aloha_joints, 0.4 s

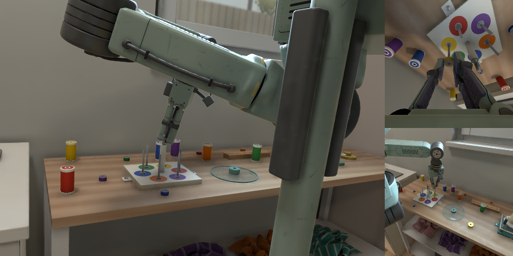R joints -71 106 80 129 85 94 66, 621 76 104, 15 22 -96, -82 57 0, 18. Torso joints 619. Base. Camera -125 406 280, 87 -47 -18, -46 -88 9
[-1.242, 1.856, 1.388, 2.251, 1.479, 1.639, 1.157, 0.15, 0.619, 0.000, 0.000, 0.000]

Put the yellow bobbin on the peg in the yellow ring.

[-1.231, 1.821, 1.474, 2.277, 1.558, 1.597, 1.129, 0.12, 0.619, 0.000, 0.000, 0.000]
